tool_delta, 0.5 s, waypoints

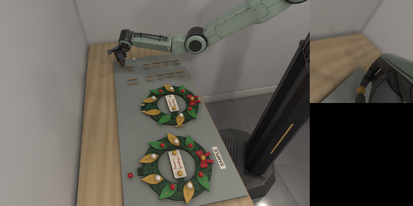R -233 732 1044, -2 100 2, -44 -3 90, 7, tips 22 37 129, 24 72 131, 8 53 78, -13 51 70. Base. Camera 1636, -2 72 69, 100 3 0

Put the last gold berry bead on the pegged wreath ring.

R477435478501500487493t501504498i501496498m500501501r500501500 B500500500
